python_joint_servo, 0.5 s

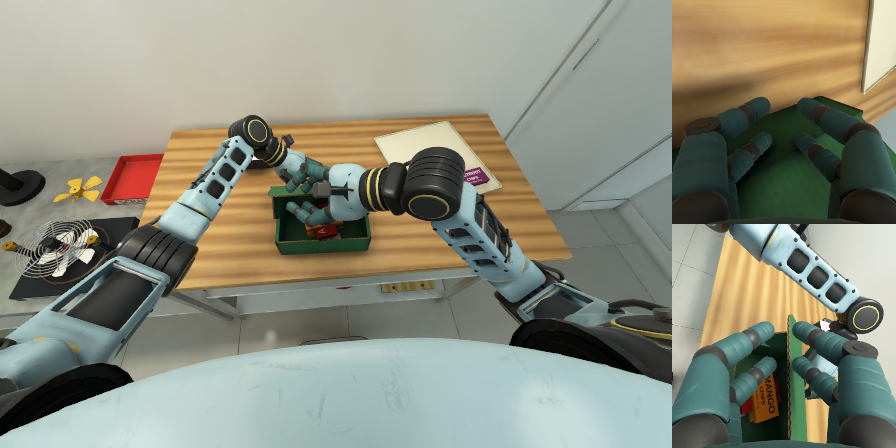R joints 20 28 -35 142 47 -73 51, 375 31 269, 37 78 -52, 83 -3 55, 14, tips 18 -16 131, 19 15 131, -19 15 131, -19 -15 131. L joints 46 10 -38 60 66 -81 110, 557 11 74, -4 -59 -81, -8 -80 59, 22, tips 19 19 131, 19 -19 131, -19 -19 131, -19 19 131. Torso joints 794. Base. Head -5 60. Camera 120 -6 616, 49 -4 -87, -9 -100 0
right.servo_j([0.345, 0.486, -0.614, 2.475, 0.812, -1.273, 0.893])
right.gripper.move(0.014)
right.move_thumb(0.018, -0.016, 0.131)
right.move_index(0.019, 0.015, 0.131)
right.move_middle(-0.019, 0.015, 0.131)
right.move_ring(-0.019, -0.015, 0.131)
left.servo_j([0.808, 0.167, -0.668, 1.047, 1.152, -1.411, 1.925])
left.gripper.move(0.022)
left.move_thumb(0.019, 0.019, 0.131)
left.move_index(0.019, -0.019, 0.131)
left.move_middle(-0.019, -0.019, 0.131)
left.move_ring(-0.019, 0.019, 0.131)
torso.move(0.794)
base.move(0.000, 0.000, 0.000)
head.move(-0.091, 1.053)

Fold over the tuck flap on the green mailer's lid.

right.servo_j([0.352, 0.480, -0.609, 2.473, 0.824, -1.283, 0.903])
right.gripper.move(0.005)
right.move_thumb(0.018, -0.010, 0.131)
right.move_index(0.019, 0.010, 0.131)
right.move_middle(-0.019, 0.010, 0.131)
right.move_ring(-0.019, -0.010, 0.131)
left.servo_j([0.808, 0.167, -0.668, 1.048, 1.152, -1.410, 1.924])
left.move_thumb(0.019, 0.018, 0.131)
left.move_index(0.019, -0.020, 0.131)
left.move_ring(-0.019, 0.018, 0.131)
